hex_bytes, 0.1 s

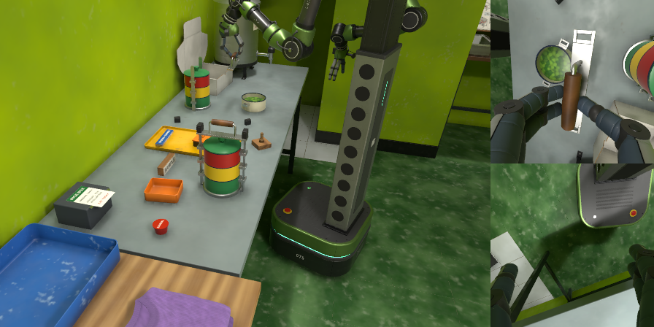R 517 654 2012, 0 100 0, -56 0 -83, 126, tips 0 -75 146, 12 74 147, -12 74 147. L -37 507 1799, 21 98 -3, -96 21 18, 13, tips 0 13 144, 12 -17 146, -12 -17 146. Base. Camera 1566, 2 52 85, 100 -3 0

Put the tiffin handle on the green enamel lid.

80080080080080080000080080080080080080080080080087191175280A7F77EFFFF800800800800800800800800800800800800
